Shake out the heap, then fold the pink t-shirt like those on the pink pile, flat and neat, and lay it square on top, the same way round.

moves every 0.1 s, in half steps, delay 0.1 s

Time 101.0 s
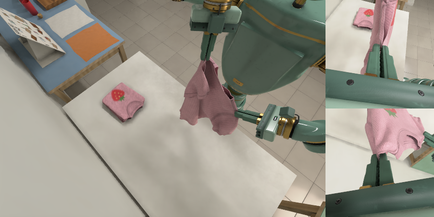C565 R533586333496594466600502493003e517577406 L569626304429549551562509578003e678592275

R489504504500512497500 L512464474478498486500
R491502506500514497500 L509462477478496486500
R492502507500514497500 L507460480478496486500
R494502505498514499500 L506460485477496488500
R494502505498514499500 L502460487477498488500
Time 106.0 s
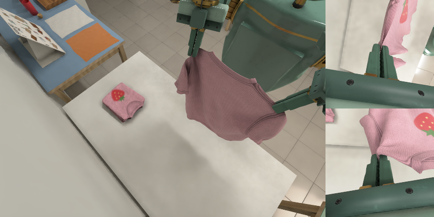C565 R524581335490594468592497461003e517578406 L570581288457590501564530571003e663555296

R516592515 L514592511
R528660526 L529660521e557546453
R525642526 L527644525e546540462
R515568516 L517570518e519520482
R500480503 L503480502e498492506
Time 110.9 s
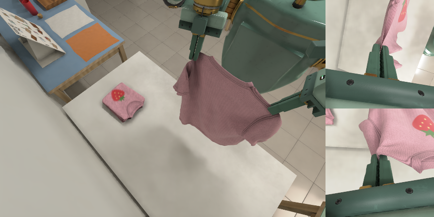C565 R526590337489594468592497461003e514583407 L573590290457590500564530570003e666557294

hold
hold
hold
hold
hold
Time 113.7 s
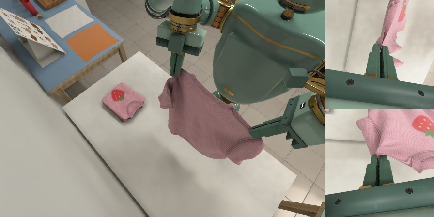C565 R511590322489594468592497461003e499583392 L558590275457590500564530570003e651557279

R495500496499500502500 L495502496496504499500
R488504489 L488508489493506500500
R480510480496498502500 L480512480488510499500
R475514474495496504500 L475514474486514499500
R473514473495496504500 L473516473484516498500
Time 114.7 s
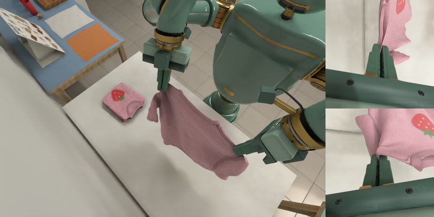C565 R500595311487591461593498464003e499590387 L547597264458590491578541548003e640560278

R473512473495498506500 L473514473484514498500
R472512474494498505500 L473514473484516498500
R472514474495496504500 L473514473483516500500
R473514473495496504500 L473516473483516500500
R475512474495498504500 L473516473484516498500
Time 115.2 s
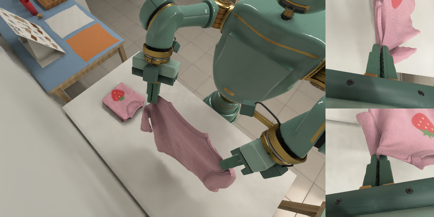C565 R493599303485589457594500466003e499593384 L539601256458589484584545529003e632562277

R473512475495498504500 L473516473484516498500
R472512474494498505500 L473516473484516498500
R473512473494498505500 L473514473483514500500
R473512473495498504500 L473514473483514500500
R473512473495498504500 L473514473484516498500
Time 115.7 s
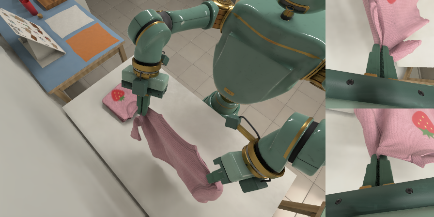C565 R486603296483587453595501468003e500596381 L533606249457588478588546512003e626566277

R473512473494498505500 L474516471484516498500
R472512474494496505500 L471514471484516498500
R473512473495496504500 L473514473484516498500
R472512474495498504500 L472514474483516500500
R475510474496498505500 L473514473483516500500
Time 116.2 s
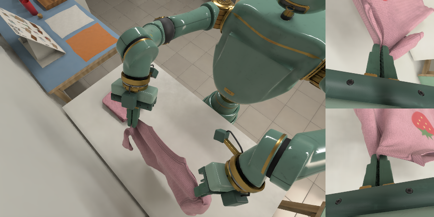C565 R478606288482584449596502471003e503598376 L525610241456585473589544492003e618571277

R475510474495498506500 L475514474484514498500
R478508479495498504500 L478512479487512498500
R484506488496498502500 L485506486490508500500
R492500494498500503500 L493502492494504501500
L500498497497502500500
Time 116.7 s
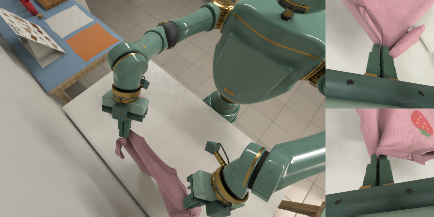C565 R472610282481581445596504472003e507599371 L518614235453582468588541476003e611576278

hold
hold
hold
hold
hold
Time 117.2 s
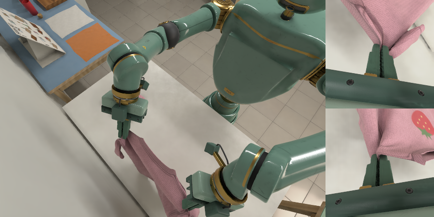C565 R472610281480581445596504472003e507599371 L518614234453582467588541475003e611577278

hold
R500498503
hold
hold
hold
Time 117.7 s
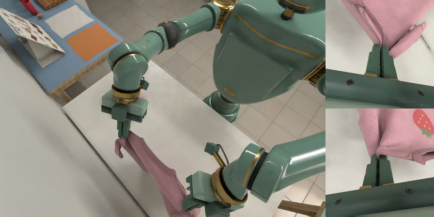C565 R472610281480581445596504472003e507599371 L518614234453582467588541475003e611576278

hold
hold
hold
hold
hold
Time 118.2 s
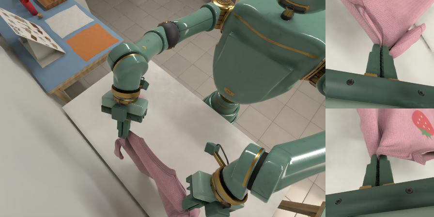C565 R472610281480581445596504472003e507599371 L518614234453582467588541475003e611576278

hold
hold
hold
hold
hold
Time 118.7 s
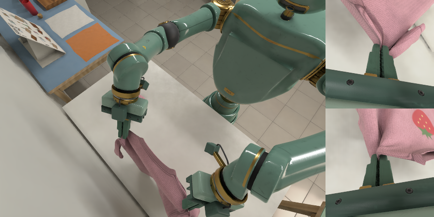C565 R472610281480581445596504472003e507599371 L518614234453582467588541475003e611577278

hold
hold
hold
hold
hold
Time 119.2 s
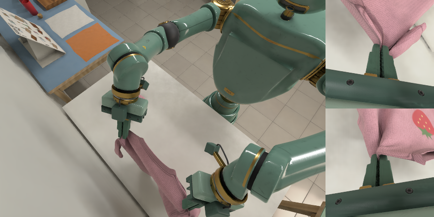C565 R472610281480581445596504472003e507599371 L518614234453582467588541475003e611576278

hold
hold
hold
hold
hold
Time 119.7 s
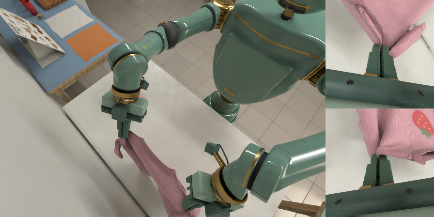C565 R472610281480581445596504472003e507599371 L518614234453582467588541475003e611576278

hold
hold
hold
hold
hold
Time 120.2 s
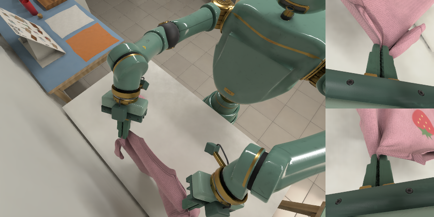C565 R472610281480581445596504472003e507599371 L518614234453582467588541475003e611576278

hold
hold
hold
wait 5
R505508506501500498500 L508510506501500498500
R513520512502498497500 L513520512502500497500
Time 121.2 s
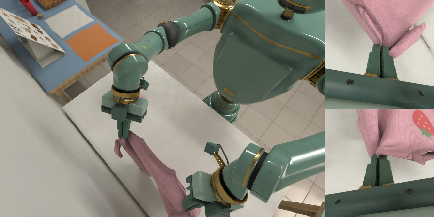C565 R472610281480581445596504472003e506599371 L518614234453582468588541475003e612576277

R518532519505498496500 L521532518504502495500
R524540525506498495500 L527542525502502494500
R527546530508498493500 L531546525503502492500e528492489
R527546530508498493500e477526528 L531544525505500494500
R530544530508498493500 L531544528506500495500
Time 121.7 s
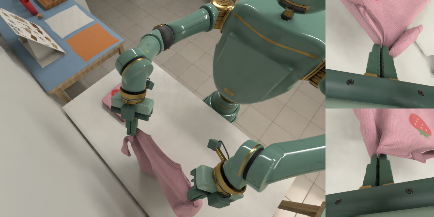C565 R478620287485585449596501474003e500608378 L524625240456585471589538476003e619575274

R533544529509496492500 L533542527506500495500
R533542529509496492500 L534542528506498492500
R533542529508498493500 L536542529506498492500
R535542531508496493500 L537540527505500494500
R536540532507496490500 L537540527506500495500
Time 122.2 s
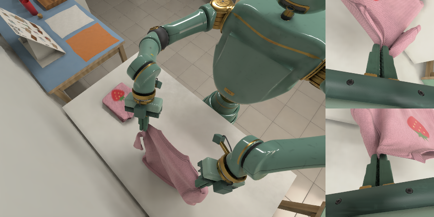C565 R485630294490588454597497475003e497614383 L532635247460588475591535479003e624575271

R536540532507496490500 L537540527508498493500
R537540530509496492500 L537542527506498492500
R535540531508496493500 L540542527505498494500
R536540532508496493500 L540540527505498494500
R537540530509496492500 L537540527508500493500
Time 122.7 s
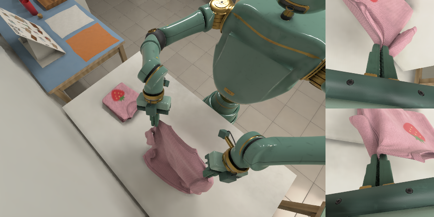C565 R495643302499592460597492478003e494623390 L542647255465591480593532483003e631576268

R537540530507498490500 L537542527508500493500e516520485
R535542531506498492500 L535544526505498494500e516522485
R533542529508496493500 L535542526505498494500
R533542529506494495500 L535542526505498494500
R535542531506496495500 L535542526505498494500
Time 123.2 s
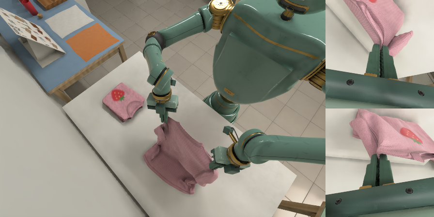C565 R503653309505593465597487480003e494629394 L550657262469594484595529485003e634580265

R535542531506496495500 L535544526505498494500
R533542529506496495500 L535544526506498492500e511528486
R533542529506496495500 L534544525506498492500e512532484
R533544529508496493500 L534544525505498494500
R533544529508496493500 L534544525505498494500
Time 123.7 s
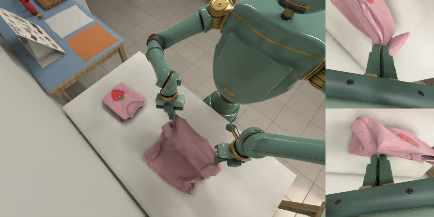C565 R513666317511595470597483482003e494638400 L560670270475596489596524489003e637587262

R533542529506494495500 L533544527505498494500
R533542529506494495500 L534544525505498494500e510536487
R533544529506496495500 L534544525505498494500
R533544529506496495500 L534544525505498494500
R531542528506496495500 L532544524505498494500
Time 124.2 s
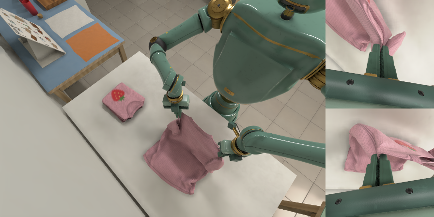C565 R521677324517596476597479485003e497646405 L568682277480598494598520492003e639595259

R527534525505496494500 L526536519504498495500
R518524519 L519526514502498497500
R510512510 L512514507
R504504505503500500500
hold
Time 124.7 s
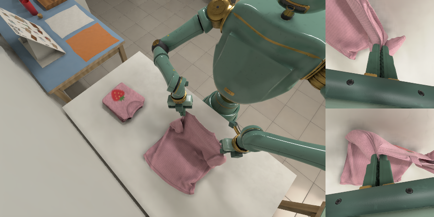C565 R526684329520596479596477486003e499651407 L573689281482598496598518494003e639598258

hold
hold
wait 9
B494500500
B481500500
B466500500
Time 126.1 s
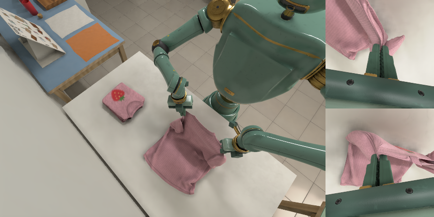C565 R527685329520596480596477486003e500651408 L573689281482598497598518494003e640598259

B455500500
B452500501
B458500501
B470500500
B486500500
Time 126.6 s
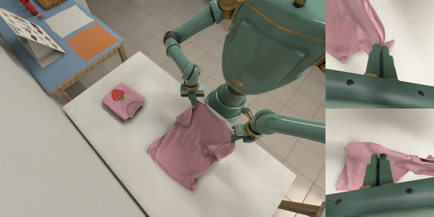C565 R544684346520596479596477486003e517651425 L591689299482598496598518494003e657598276

hold
hold
hold
hold
hold
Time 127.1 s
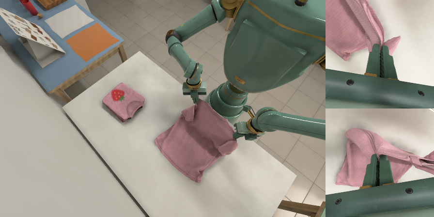C565 R545684347520596480596477486003e517651425 L591689299482598496598518494003e658598277

hold
hold
hold
hold
L502498501
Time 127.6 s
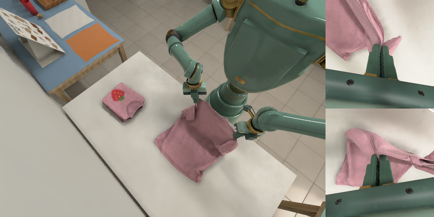C565 R545684347520596480596477486003e517651425 L591689299482598496598518494003e658598277

L500500500
hold
hold
hold
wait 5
R502508501 L503510500502498501500
